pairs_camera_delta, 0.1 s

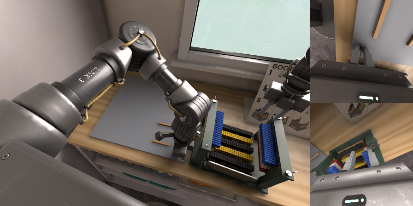R 433 41 554, 1 65 76, 81 44 -39, 36. L 98 208 621, 0 65 76, 29 -72 63, 14. Base. Camera 629, 0 -66 -76

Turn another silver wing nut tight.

R: position x=+6 y=-12 z=+11 rotation rx=-0.1 ry=-4.7 rz=-4.9 grip=-1 | L: position x=+0 y=+0 z=+0 rotation rx=-0.1 ry=+0.1 rz=+0.0 grip=-14 | base forward=+0 left=+0 turn_left=+0.0
